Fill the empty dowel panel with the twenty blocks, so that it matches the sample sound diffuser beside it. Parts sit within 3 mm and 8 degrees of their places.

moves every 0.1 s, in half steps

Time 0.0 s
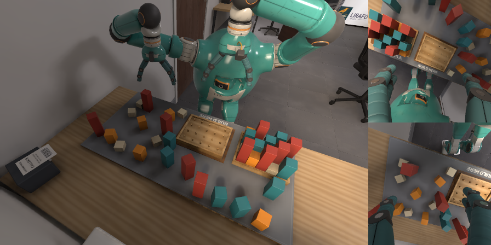C547 R470596405500600500600500491126t500425646i512574647m488574647e426569457 L534575374500600500400500508126t500575645i512426647m488426647e604540389

hold
R500494500 L500494500
R500480502e500488498 L500480502e495498493
R500462502498500500500e500474498 L499462504498500500500e492490490
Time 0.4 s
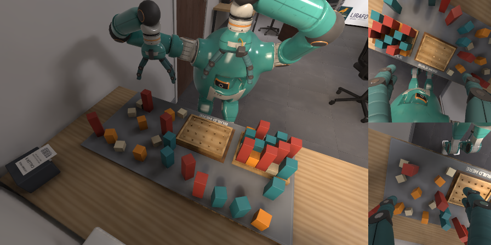C547 R470593406500600500600500491126t500425646i512574647m488574647e426568457 L534571374500600500400500508126t500575645i512426647m488426647e604540389

R500450500e502460498 L500448502e491478494
R500448500e504454499 L502446500e492472500
R500452500e503452503 L502452500500500500500e493468503
R500460500e503454505 L500462500e495470503
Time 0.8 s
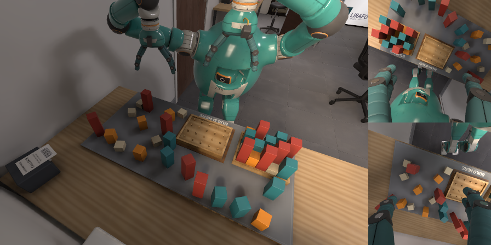C547 R470582406500600499600500491126t500425646i512574647m488574647e427559457 L535560375499600499400500508126t500575645i512426647m488426647e602534389

R500464500e503454507 L498464500e495470503
R500468500e502452509 L498468498e496474501
R500478498e501454513 L501480496e501480496
R500496498502500500500 L501498496502500500500e502496492
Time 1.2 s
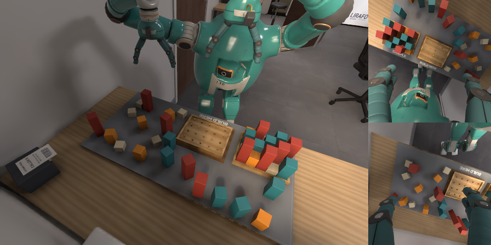C547 R470576405500600499600500491126t500425646i512574647m488574647e427548459 L535554374499600499400500508126t500575645i512426647m488426647e601528389

L498506498
hold
hold
hold
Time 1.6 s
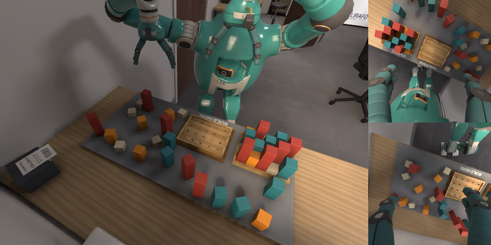C547 R470577405500600500600500491126t500425646i512574647m488574647e427547459 L534555374499600500400499508126t500575645i512426647m488426647e601529388

B500500498
B502502489
B505506474
B509509458
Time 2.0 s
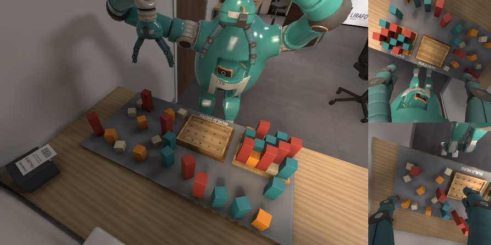C547 R468577409500600500599500486126t500425646i512574647m488574647e428547463 L530555374499600500401499514126t500575645i512426647m488426647e599528386

B511511445
B513513436
L500500500 B514514432
B514513432
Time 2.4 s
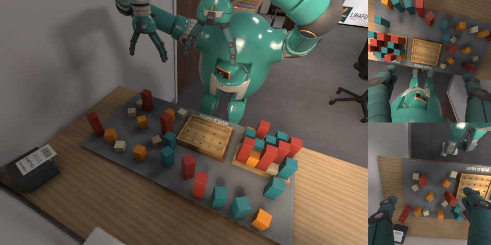C547 R461577422500600500594500467126t500425646i512574647m488574647e432547483 L515555376499600500405499532126t500575645i512426647m488426647e586528375

B513512436
B512511444
B509509456
B506506470
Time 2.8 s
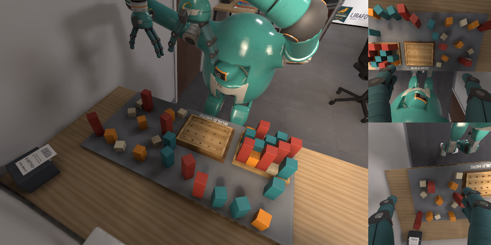C547 R457577434500600500588500453126t500425646i512574647m488574647e438547500 L504555380499600500412499547126t500575645i512426647m488426647e572528367

B502503486
hold
hold
hold
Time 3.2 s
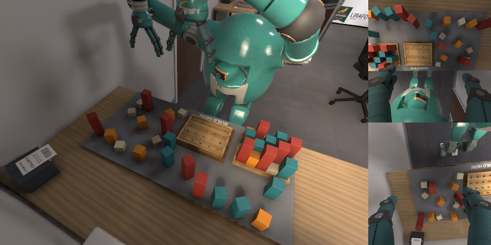C547 R457577435500600500588500452126t500425646i512574647m488574647e440547502 L503555381499600500412499548126t500575645i512426647m488426647e570528366

hold
hold
hold
R498500500
R496502499
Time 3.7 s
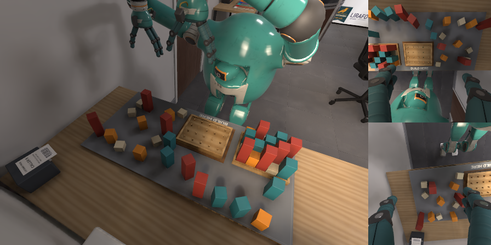C547 R457577435500600500588500452126t500425646i512574647m488574647e440547502 L503555381499600500412499548126t500575645i512426647m488426647e570528366

R496504499
R494506499498500500500
R492506498
R490508498498500498500
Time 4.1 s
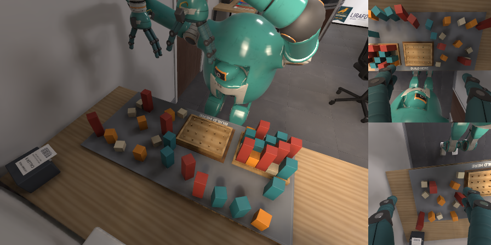C547 R455578435500600499588499452126t500425646i512574647m488574647e440548502 L503555380499600500412499548126t500575645i512426647m488426647e570528366

R489510495
R489510495498500500500
R487512495498500500500
R487514495498498498500e492514500
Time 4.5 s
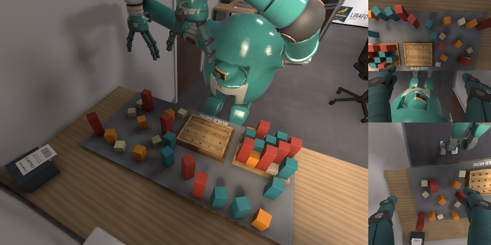C547 R453581434502600498588498452126t500425646i512574647m488574647e439549503 L503555380499600500412499548126t500575645i512426647m488426647e570528366

R485514493497498497500e492518498
R484516488497498497500e492518498
R484522488497496497500e492520498
R484522488497496497500e494518501
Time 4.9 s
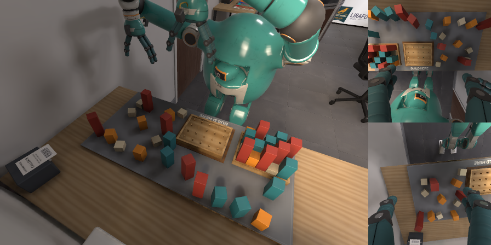C547 R449585432504600496589495454126t500425646i512574647m488574647e438553503 L503555380499600500412499548126t500575645i512426647m488426647e570528366

R487520487497496497500e493516494
R487522485499496496500e492516492
R487522483497494497500e492516488
R490524481497494497500e492518490
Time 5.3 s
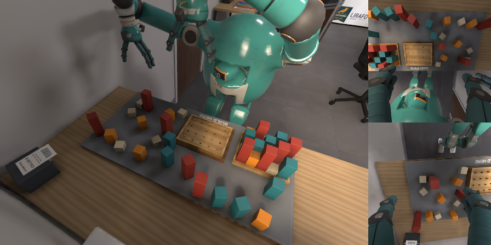C547 R447590428507600494590491458126t500425646i512574647m488574647e436556502 L503555380499600500412499548126t500575645i512426647m488426647e570528366

R492526480498492498500e491516486
R493524476498492498500e491512484
R495524474498490498500e491512484
R497526475498490498500
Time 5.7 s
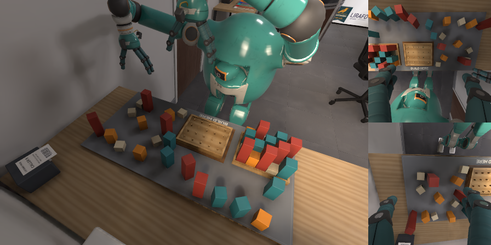C547 R446595423509599494593489464126t500425646i512574647m488574647e435559498 L503555380499600500412499548126t500575645i512426647m488426647e570528366

R498524473498490500500e492510480
R500522473500488500500e493504476
R502520474500488500500e494502474
R502520474500488500500e494504474
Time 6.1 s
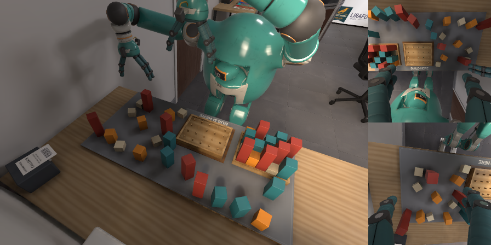C547 R446600417510599494595489472126t500425646i512574647m488574647e433561493 L503555381499600500412499548126t500575645i512426647m488426647e570528366

R502520474500488502500e495498474
R504518474502488502500e496496472
R503514476502488502500e497492475
R503512478501488504500e497494475
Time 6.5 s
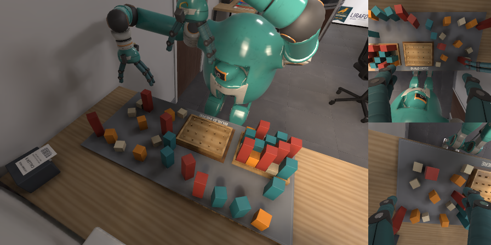C547 R446603411509600496598491481126t500425646i512574647m488574647e432560487 L503555380499600500412499548126t500575645i512426647m488426647e570528366

R502510480501488504500e499492479
R502512482501488504500e500488482
R502510484501490504500e500490482
R502506484501492504500e500492484
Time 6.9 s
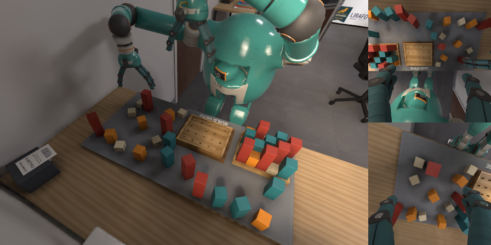C547 R447605408505600498599494489126t500425646i512574647m488574647e432558482 L503555381499600500412499548126t500575645i512426647m488426647e570528366

R501506486501492504500e501488486
R501504488501492504500e502488484
R500502492501492504500e501492486
R499502494501494504500e502488490
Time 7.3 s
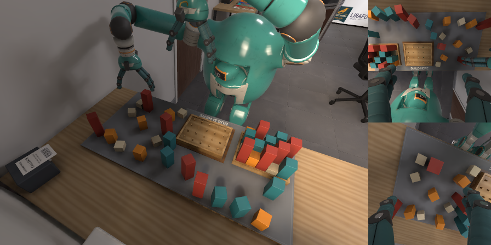C547 R447606405502600499600498495126t500425646i512574647m488574647e432556479 L503555381499600500412499548126t500575645i512426647m488426647e570528366

R499504494501496504500
R499502494
R499502496500498502500
R498500498500498500500e502490498
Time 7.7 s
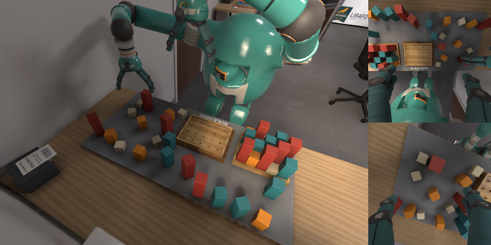C547 R446607404500600500600500497126t500425646i512574647m488574647e432555478 L503555380499600500412499548126t500575645i512426647m488426647e570528366

R500500500500498500500e502492498
hold
hold
hold
hold
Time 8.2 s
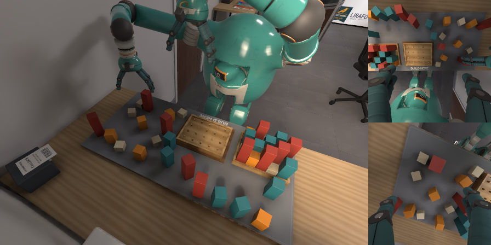C547 R446607404500600500600500498126t500425646i512574647m488574647e432554478 L503555381499600500412499548126t500575645i512426647m488426647e570528366

R499502496t500507500i500493500m500493500 L503506497500496500500t500492500i500508500m500508500
R496506489t500512500i500488500m500488500 L508514494500492500500t500488500i500512500m500512500e514496491
R493512478t500511500i500489500m500489500 L516526485500488500500t500489500i500511500m500511500e528492484
R489516467t500509499i500490499m500490499 L521534480500482500500t500491500i500511500m500511500e538492478
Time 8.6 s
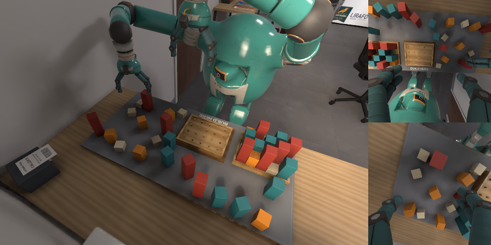C547 R445609401500600500600500498107t500437646i512561647m488561647e432555475 L505559378499600500409500542107t500563646i512438647m488438647e573528364

R487522456t500507500i500489500m500489500 L524542475500478500500t500493500i500511500m500511500e538496476
R483526449t500506500i500489500m500489500 L527546473500476500500t500494500i500511500m500511500e539502474
R481530449t500506500i500488500m500488500 L527548473500474500500t500494500i500511500m500511500e536516469
R481526447t500506500i500489500m500489500 L526544475500474500500t500494500i500511500m500511500e533518471
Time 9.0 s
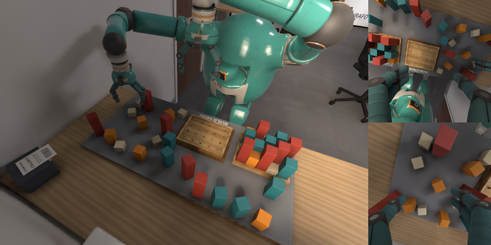C547 R442614390500600500600500498085t500445646i512547647m488547647e432559465 L511569373499600499403499524086t500555646i512452647m488452647e581529358

R483528447t500507500i500489500m500489500 L526546475500474500500t500493500i500511500m500511500e532516474
R483530447t500508500i500490500m500490500 L526546475500476500500t500492500i500511500m500511500
R481530447t500509500i500495500m500495500 L526546475500476498500t500491500i500505500m500505500
R481530447t500509500i500496500m500496500 L527544473500474498500t500491500i500504500m500504500
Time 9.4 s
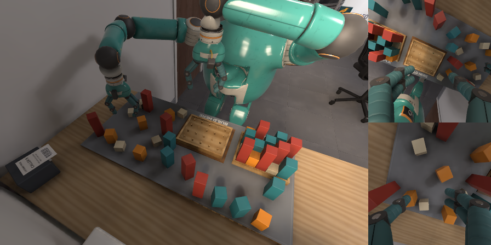C547 R438620378501600500600499498066t500455646i512538647m488538647e433563454 L516579367500600500400500505066t500545646i512462647m488462647e588532353

R483530447t500509500 L527546473500474500500t500491500
R483530447t500501500i500496500m500496500 L526546475500476500500t500500499i500504499m500504499
R483532449500500502500t500508499i500491499m500491499 L526546475500476500500t500492498i500509498m500509498
R483534449t500503499i500498499m500498499 L526546475500474500500t500497500i500502500m500502500
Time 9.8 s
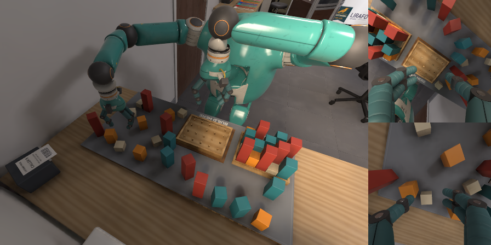C547 R434628367500600500600500498052t500462645i512532646m488532646e437568443 L522589362500600500401500486052t500538645i512469646m488469646e595537349

R484532453t500511498i500495499m500495499 L526546475500476500500t500489499i500505500m500505500
R485530458t500500501i500504500m500504500 L526544475500476500500t500500501i500496501m500496501
R489528467t500498501 L528546476500474500500
R491526475 L526546475500476500500
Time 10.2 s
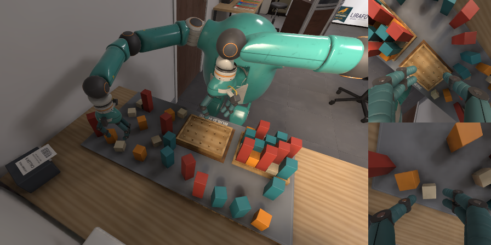C547 R431634358500600500600500498053t500464646i512534646m488534646e442572433 L528599356500600500405500467053t500536646i512466647m488466647e602541345

R495522487 L526546475500476500500
R497518493 L527544473500474500500
R498514498 L526544475500474500500i500499500m500499500
R500512500 L526544475500476500500
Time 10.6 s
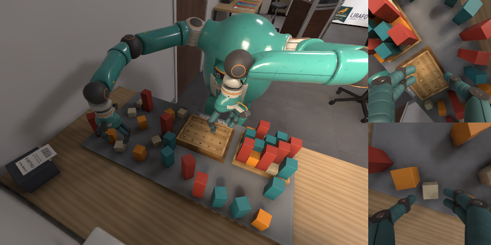C547 R431638357500600500600500498054t500464646i512535646m488535646e443574431 L534609350500600500413500450054t500536646i512465647m488465647e608545343

R502508500 L523542479500478500500
R500506500 L521536480500480500500
R500504500 L516526485500486500500
R500504500 L510516490500492500500
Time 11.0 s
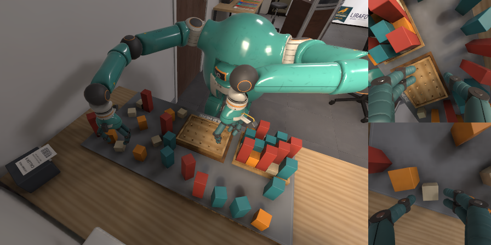C547 R431639357500600500600500498054t500463646i512535646m488535646e443575431 L538616346500600500420500439055t500536646i512465647m488465647e612549342

hold
L500502500
hold
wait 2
R502518498t500505500i500496501m500496501
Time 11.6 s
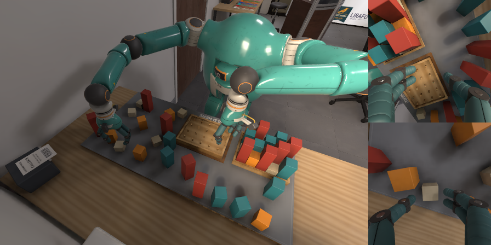C547 R431639357500600500600500498054t500463646i512535646m488535646e443575431 L538616346500600500421500439055t500536646i512465647m488465647e613549341

R504536499
R504536501t500505499i500495500m500495500
R500522500t500506500i500494500m500494500
R500510500t500505500i500494500m500494500
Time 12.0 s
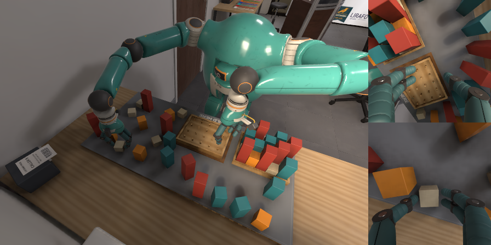C547 R431646357500600500600500498043t500470645i512530647m488530647e444578430 L538616346500600500421500439055t500536646i512465647m488465647e613549341

R500504500t500505500i500495500m500495500
Rt500505500i500495500m500495500
Rt500501500i500494500m500494500
Rt500504499i500497499m500497499
Rt500511496i500493497m500493497
R500498500t500519494i500489496m500489496
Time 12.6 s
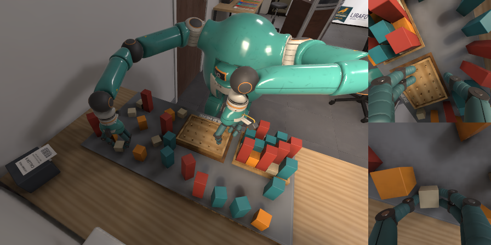C547 R431646357500600500600500498034t500473646i512524647m488524647e444579430 L538616346500600500421500439055t500536646i512465647m488465647e613549342

R500494500t500519494i500487496m500488496
R500482500m500487496
R504466499t500517494
R519442496500494500500
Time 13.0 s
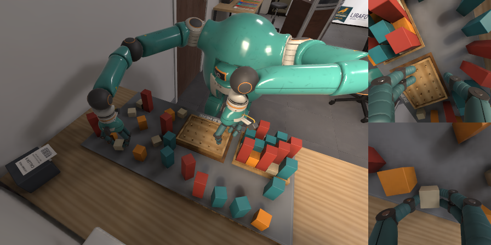C547 R432642357500600500600500498033t500475645i512524646m488524646e443577430 L538616346500600500421500439055t500536646i512465647m488465647e613549342

R538426494500488500500
R558426490500480500500
R574438490500476500500
R585450488502472500500
